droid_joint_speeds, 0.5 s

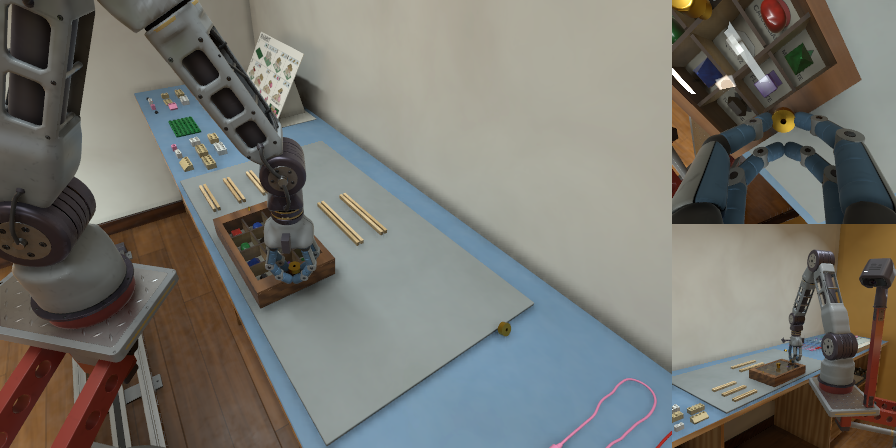R joints 72 22 131 0 28 8, 429 -383 839, 0 1 -100, 17 -99 -1, 20, tips 18 -18 147, 18 18 146, -18 6 142, -18 -7 142. Torso joints 345. Base. Camera -75 -573 1402, 76 15 -63, 19 -98 0

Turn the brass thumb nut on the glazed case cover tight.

[-0.06, -0.04, 0.08, -0.01, -0.04, 2.22, 0.95, 0.000, 0.000, 0.000, 0.000, 0.000, 0.000, 0.000, 0.000, 0.000, 0.000, 0.000, 0.000, 0.000, 0.000, 0.000, 0.000]
